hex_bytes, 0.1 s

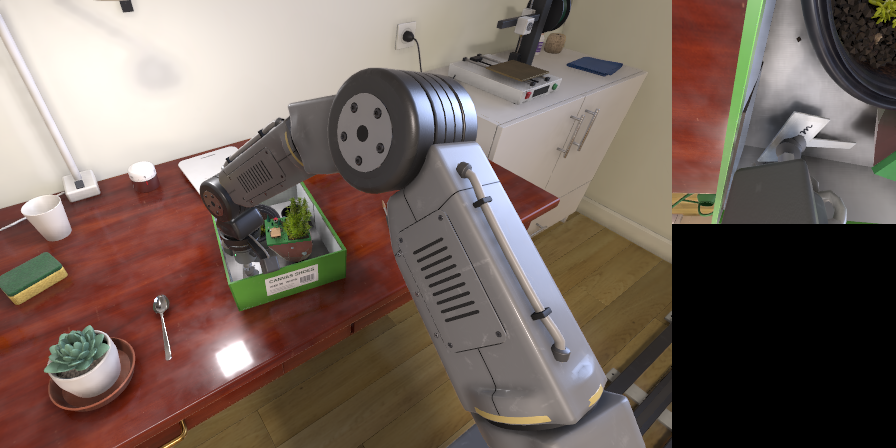R -158 556 494, 1 100 0, 59 -1 81, 40. Base. Camera 582, 1 65 76, 100 -1 0

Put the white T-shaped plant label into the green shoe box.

7FD7FE716800800800000800800800
